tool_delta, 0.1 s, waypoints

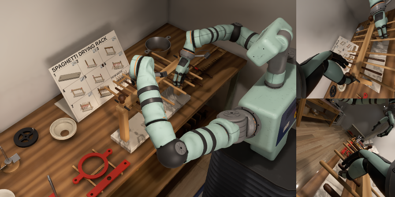R 150 1004 1072, -3 99 -12, -61 -11 -78, 17, tips 12 27 104, 18 57 106, 3 56 107. L -35 864 901, 0 100 0, 33 0 -94, 35, tips 12 -16 105, 18 -63 105, 4 -63 105. Base. Camera 1250, 0 72 70, 100 -1 0

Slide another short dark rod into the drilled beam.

R500500500500500500501t500497500i500498500m500499500 L501500500500500498501t500501500i500499500m500500500
